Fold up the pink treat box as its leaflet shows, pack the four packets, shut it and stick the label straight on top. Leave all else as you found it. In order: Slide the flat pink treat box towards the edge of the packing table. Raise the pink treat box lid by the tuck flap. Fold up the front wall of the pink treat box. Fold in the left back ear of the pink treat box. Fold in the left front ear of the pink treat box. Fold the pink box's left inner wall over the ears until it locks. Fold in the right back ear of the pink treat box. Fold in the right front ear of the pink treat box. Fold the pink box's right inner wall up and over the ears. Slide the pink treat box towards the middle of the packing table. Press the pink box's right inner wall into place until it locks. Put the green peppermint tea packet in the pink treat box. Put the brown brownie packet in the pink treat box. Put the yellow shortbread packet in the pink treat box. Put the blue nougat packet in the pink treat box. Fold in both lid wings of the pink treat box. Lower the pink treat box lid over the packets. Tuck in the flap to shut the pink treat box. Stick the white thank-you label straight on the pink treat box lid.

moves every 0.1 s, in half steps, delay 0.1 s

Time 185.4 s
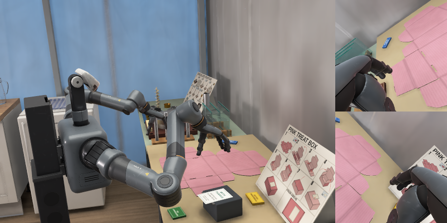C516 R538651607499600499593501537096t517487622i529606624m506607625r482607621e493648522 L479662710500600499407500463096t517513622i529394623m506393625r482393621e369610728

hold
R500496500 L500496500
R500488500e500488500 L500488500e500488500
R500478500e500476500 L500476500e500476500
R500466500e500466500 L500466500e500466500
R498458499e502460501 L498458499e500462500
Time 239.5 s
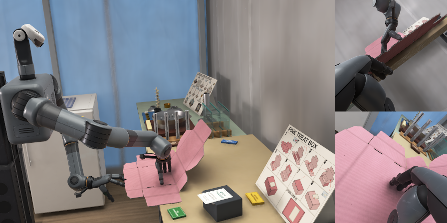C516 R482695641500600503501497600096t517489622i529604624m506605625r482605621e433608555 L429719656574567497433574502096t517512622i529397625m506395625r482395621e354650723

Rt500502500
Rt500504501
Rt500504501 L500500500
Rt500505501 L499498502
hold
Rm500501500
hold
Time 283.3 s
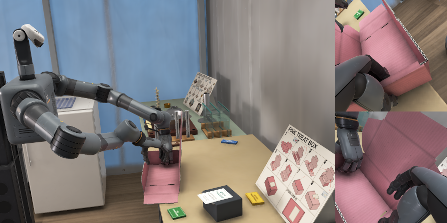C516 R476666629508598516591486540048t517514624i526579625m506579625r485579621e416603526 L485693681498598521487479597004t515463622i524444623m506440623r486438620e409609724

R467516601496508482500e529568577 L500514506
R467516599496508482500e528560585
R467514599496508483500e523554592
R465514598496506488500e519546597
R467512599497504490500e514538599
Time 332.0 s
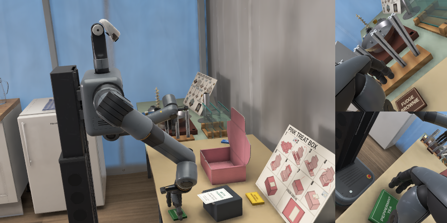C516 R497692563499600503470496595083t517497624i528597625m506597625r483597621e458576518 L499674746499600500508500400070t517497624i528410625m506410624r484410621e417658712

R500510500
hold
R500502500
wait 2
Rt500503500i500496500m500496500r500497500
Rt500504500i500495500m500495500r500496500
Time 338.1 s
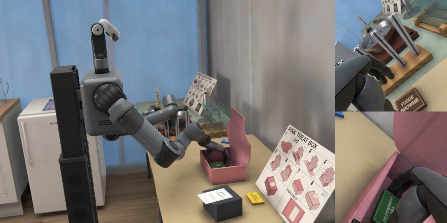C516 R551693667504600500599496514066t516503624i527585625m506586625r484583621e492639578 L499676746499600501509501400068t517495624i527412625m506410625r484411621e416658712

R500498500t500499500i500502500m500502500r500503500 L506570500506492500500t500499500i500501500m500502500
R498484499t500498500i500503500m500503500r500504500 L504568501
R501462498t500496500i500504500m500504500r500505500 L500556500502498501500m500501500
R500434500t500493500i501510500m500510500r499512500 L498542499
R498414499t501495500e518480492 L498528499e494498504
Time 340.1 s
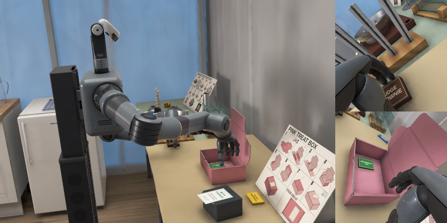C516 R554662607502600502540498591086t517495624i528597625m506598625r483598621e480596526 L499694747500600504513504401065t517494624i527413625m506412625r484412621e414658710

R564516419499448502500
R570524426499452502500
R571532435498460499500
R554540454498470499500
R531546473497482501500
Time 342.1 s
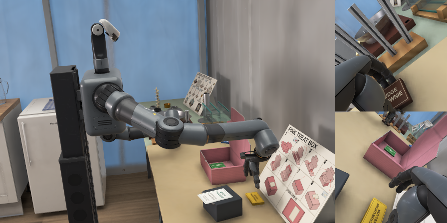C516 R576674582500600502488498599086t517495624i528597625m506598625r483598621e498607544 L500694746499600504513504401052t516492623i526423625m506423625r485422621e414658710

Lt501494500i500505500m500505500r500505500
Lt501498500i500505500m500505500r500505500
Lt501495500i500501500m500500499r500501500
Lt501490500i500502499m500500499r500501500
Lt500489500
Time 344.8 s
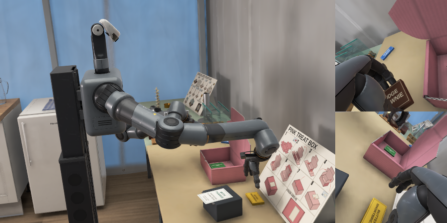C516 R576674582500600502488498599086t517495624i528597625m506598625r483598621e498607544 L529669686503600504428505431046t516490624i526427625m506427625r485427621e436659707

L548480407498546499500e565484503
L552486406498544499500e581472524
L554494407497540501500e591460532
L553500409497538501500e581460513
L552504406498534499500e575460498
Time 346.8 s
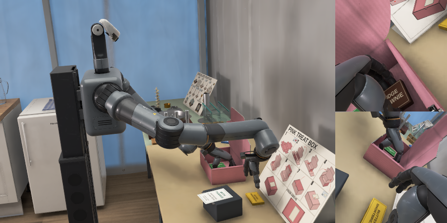C516 R576674583500600502487498599086t517495624i528598625m506598625r483598621e498607544 L556693636504600500401504487046t516490624i526428625m506427625r485427621e472643703

R499560504498496499500i501506499 Lt500501500i500499500m500499500r500499500
R499572504498496499500 L499496502t500501500i500498500m500498500r500498500
R497566503 L499478502t500502500i500498500m500497500r500497500
R497552501 L501454503t500503500i500497500m500497500r500497500e511490511
R498534499 L499428502t500506500i501491500m500491500r499491500e517484513
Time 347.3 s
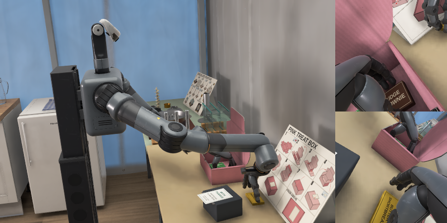C516 R575690584500600502484498599096t516487622i529605624m506607625r482607621e500613551 L556690636504600501401504487051t516492624i526425625m506424625r485424621e473643704

R500522500 L498412506t501504500i501490500m500490500r499490500
R500510500 L489416530t501500500i501492500
R500504500 L478432558t501497500
L472450581500498500500
L469462595500494500500t500498500e468504574
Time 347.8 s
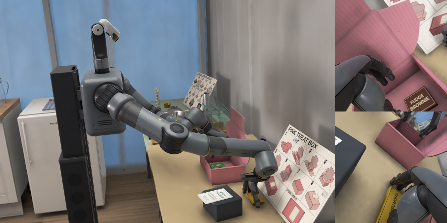C516 R575695583500600502484498599096t516487622i529605624m506607625r482607621e501616554 L552668647505600500401505487063t517494624i527414625m506414625r484414621e472641715

L469472601501488503500
L473478605501480503500
L482482606499474502500
L492484608499472502500e465496547
L506488609501468503500e477490538
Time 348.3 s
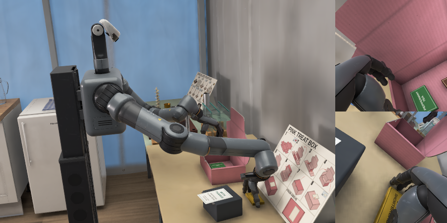C516 R575695584500600502484498599096t516487622i529605624m506607625r482607621e501616554 L546662672504600500404503471062t517493624i527414625m506414625r484414621e463642728

L521492608502466501500
L534496604502466501500
R500500500 L541496601502464501500
L546498598500462500500
L549502597500462500500e521482506
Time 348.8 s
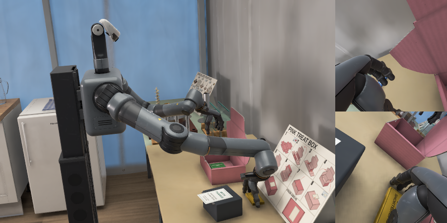C516 R575695584500600502484498599096t516487622i529605624m506607625r482607621e501616554 L555660704502600501421502439062t517493624i527414625m506414625r484414621e460639735

L552506596500464500500
L554510595502466501500
L557516592502468501500
L559520588500470500500
L558528586501472498500
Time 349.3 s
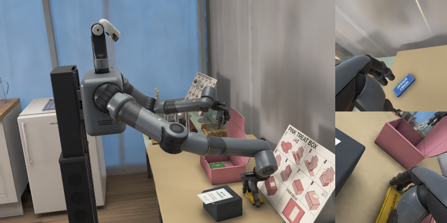C516 R575695584500600502484498599096t516487622i529605624m506607625r482607621e501616554 L568663727500600502442501419062t517493624i527414625m506414625r484414621e467634735

L553536580501476498500
L538542559501484498500
L523542534503490499500
L510528514
hold
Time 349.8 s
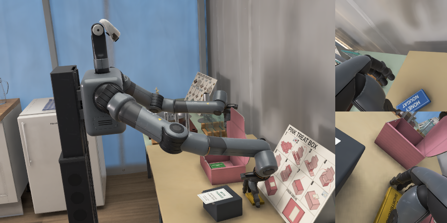C516 R575695584500600502484498599096t516487622i529605624m506607625r482607621e501616554 L579673744500600502457502410062t517493624i527414625m506414625r484414621e477629730

L498500499500500500500
L500500500
hold
hold
hold
R500504500
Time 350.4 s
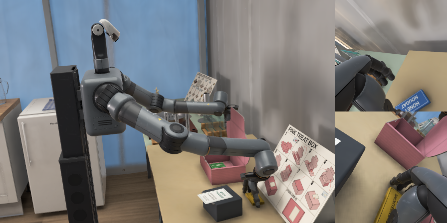C516 R575695584500600502484498599096t516487622i529605624m506607625r482607621e501616554 L579674744500600502457502410062t517493624i527414625m506414625r484414621e477629729

R500508500
R500500500
hold
hold
hold
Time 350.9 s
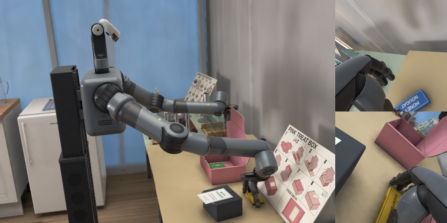C516 R575695584500600502484498599096t516487622i529605624m506607624r482607621e501616555 L579674744500600502457502410062t517493624i527414625m506414625r484414621e477629729

hold
hold
hold
R500498500
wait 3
Rt500504501i500495501m500495500r500495500
hold
Rt500504501i500495500m500495500
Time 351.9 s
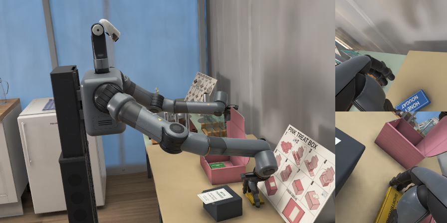C516 R575695584500600502484498599096t517489623i529602625m506604624r482604622e501616554 L579674744500600502457502410062t517493624i527414625m506414625r484414621e477629729

Rt500507501i500495500m500495500r500496500
Rt500508501i500495500m500495500
Ri499495500m500495500r500496500
Rt500499500i500499500m500495500r500496500
Rt500499500m500495500r500496500
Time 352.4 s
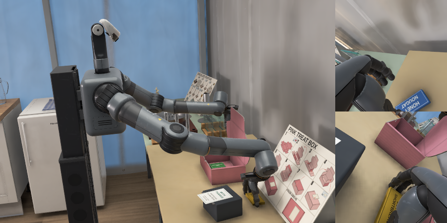C516 R575695584500600502484498599083t517497624i528595624m506597624r483598621e501616554 L579674744500600502457502410062t517493624i527414625m506414625r484414621e477629729

Rt500501500i500499500m500500501r500495500
Rt500507501i500496500r501494500
Rt500511502i500494501m500499500r500499500
hold
Rt500510501
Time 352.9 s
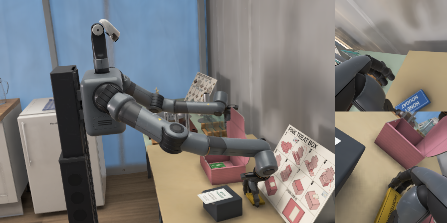C516 R575695584500600502484498599081t517497624i528594625m506595625r483594621e501616554 L579674744500600502457502410062t517493624i527414625m506414625r484414621e477629729

Rt500509501
Rr500499500
Rm500498500
hold
R500486500
R499464502
R489440507500502500500
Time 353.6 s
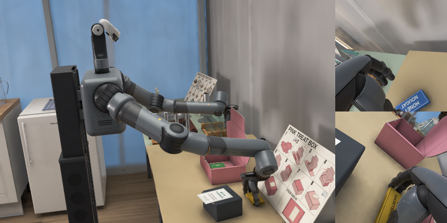C516 R575694584500600502484498599081t516497624i528594625m506595625r483595621e500615554 L579674744500600502457502410062t517493624i527414625m506414625r484414621e477629729

R470422519500508500500
R453418536500514500500
R439426550502520501500e444460426
R443438568502526501500
R458446585502530501500
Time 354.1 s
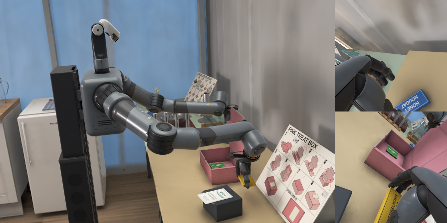C516 R566675590501600501495499600081t516497624i528594625m506595625r483595621e489608536 L579674743500600502457502410062t517493624i527414625m506414625r484414621e477629729

R473450595504530501500
R479450597504530501500
R481462597502530501500
R479482603502530501500
R478506605502526501500
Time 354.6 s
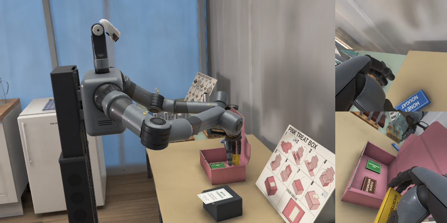C516 R558662615501600501523499597081t516497624i528594625m506595625r483595621e487603532 L579674744500600502457502410062t517493624i527414625m506414625r484414621e477629729

R480524604502518501500
R486544589502512501500
R491562565
R492578538e506540530
R495592513
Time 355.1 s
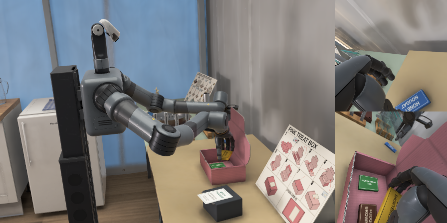C516 R553670640500600502538499592081t516497624i528594625m506595625r483595621e493614543 L579674744500600502457502410062t517493624i527414625m506414625r484414621e477629729

R500586500
R501566498
R499540497499500497500
hold
hold
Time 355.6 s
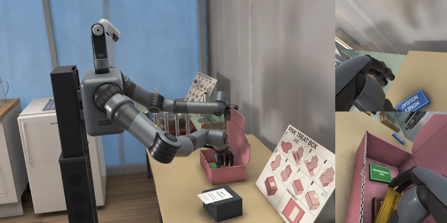C516 R552689641501600502538498592081t516497624i528594625m506595625r483595621e492622547 L579674744500600502457502410062t517493624i527414625m506414625r484414621e477629729

R500500500
hold
Rt501504501i500497500m500499500r500499500 L500510500t500495500i500504500m500504500r500504500
R500496500t501500500i500499500m500499500r500499500 L501528498
Rt500499500i500501500m500501500r500501500 L501550498t500499500i500501500m500501500
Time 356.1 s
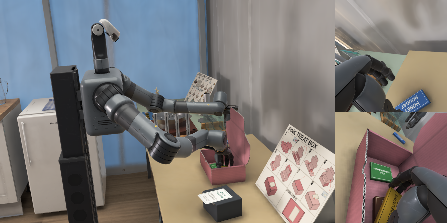C516 R552690641501600501538498592082t517496624i528594625m506595625r483595621e492622547 L579675744500600502457502410058t517491624i527416625m506416625r484416621e477629728

R500496500t499499500i500502500m500502500r500502500 L503566499499502497500t500495500i500502500m500502500
R500486500t499498500i500503500m500503500r500503500 L503570499t500499500i500501500
R500468500t500498500i500504500m500504500r500504500 L502560501t500498500i500502500
R498446499t500496499i501506500m500506500r499506500 L501542498t500501500
R499424497t501497499m500505500 L498528499
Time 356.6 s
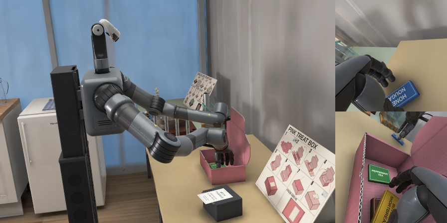C516 R552685641501600501538498592090t516493624i528600625m506599625r483599621e492619546 L580692743501600501456501410052t517487624i527419625m506419625r484418621e478632723

R495414485500502500500r500503500 L498516499
R491418462499506502500
R488430440499512502500
R490444424499514502500
R496456413499514502500
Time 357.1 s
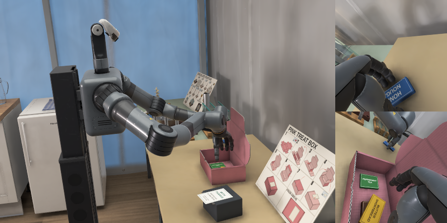C516 R551665633501600501543498590096t517491623i529603625m506603625r482603621e490610537 L580694743501600501456501410052t517488624i527419625m506419625r484418621e478632723

R505464408499516502500e456438452
R509472407499516502500
R510480405499516502500
R510488404497514501500 Lt501501500
R512494404497510501500
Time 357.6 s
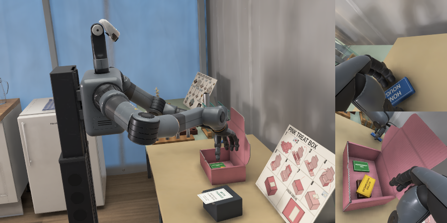C516 R551656608501600501556499583096t517491623i529603625m506603625r482603621e477594524 L580694743501600501456501410052t516488624i527419625m506419625r484418621e478632723

R512498417500506500500
R510500438
R506502462
R504502484
Lt501502500
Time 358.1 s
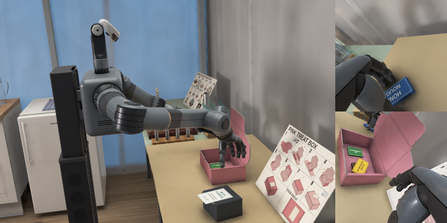C516 R554655589500600501560499580096t517491623i529603625m506603625r482603621e469584520 L580694743501600501456501410052t516488623i527419625m506419625r484418621e478632723

hold
R502500501
Lt500495501i500505500m500506500r500505499
L500502500
Lt500495500i500505500m500506500r500505500
L499502502t501495500i499506500m500506500r500505500
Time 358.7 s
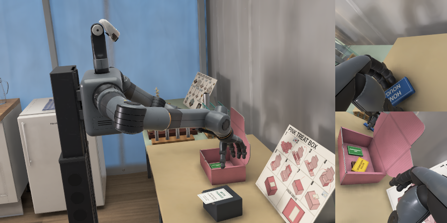C516 R554655588500600500560499580096t517491623i529603625m506603625r482603621e469584520 L580694743501600501456501410047t516487624i526423625m506423625r485422621e478632723

Li499506500m500506500r500505500
Lt501495500i499506500m500506500r500505500
Lt500495500i499506500m500506500r500505500
Lt500494500i499506500m500506500r500505500
Lt500493500i499506500m500506500r500505500
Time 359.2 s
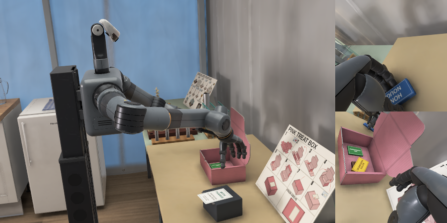C516 R554655588500600500560499580096t517491623i529603625m506603625r482603621e469584520 L580694743501600501456501410034t517483624i525432625m506432625r485429621e478632723

Lt500496499i500502499m500502499r501506500
Lt501492498i500503498r501508500
Lt501489498i500504498m500502498
Lr500501500
Lr500502499
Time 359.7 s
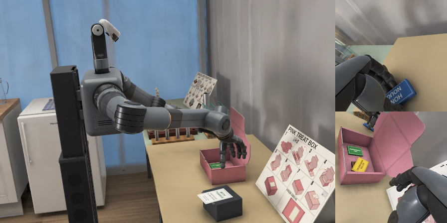C516 R554655588500600500560500580096t517491623i529603625m506603625r482603621e469584520 L580694743501600501456501410031t517482624i525434624m506434625r486437621e478632723

hold
Lr500501499
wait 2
L499478502
L494456500500502500500
L473442488500506500500
L445442475500512500500e442522553
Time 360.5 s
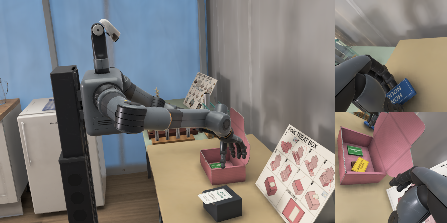C516 R554655588500600500560500580096t517491623i529603625m506603625r482603621e469584520 L579689743501600501456501410031t517481624i525434624m506434624r486436621e477632725

L423450461500516500500e427528554
L414464449500518500500e422530543
L417470437499522502500
L427472426499524502500
L444470415499526502500t499491499r500501500
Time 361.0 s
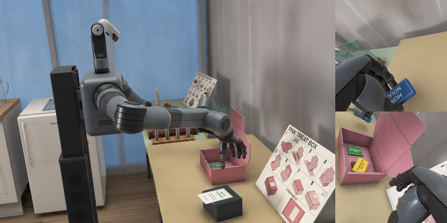C516 R554655588500600500560500580096t517491623i529603625m506603625r482603621e469584520 L560677731502600501442502418031t517481624i525434624m506434624r486436621e458639737

L459468404499528502500
L475468397499528502500e503504491
L486470394499528502500e518502485
L489474393499530502500e522504481
L484480394499530502500e520504475
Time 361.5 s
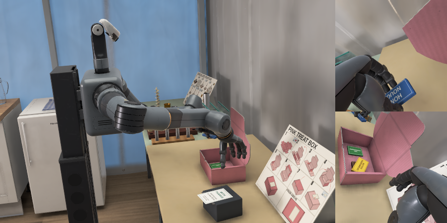C516 R554655588500600500560500580096t517491623i529603625m506603625r482603621e469584520 L550669706502600501424502436031t516481624i525434624m506434624r486435621e455642736

L482484393500530500500e519504473
L480490394500528500500e519506471
L482494393498528499500e523506468
L489496391498528499500e529504462
L502498392499526502500e536498454
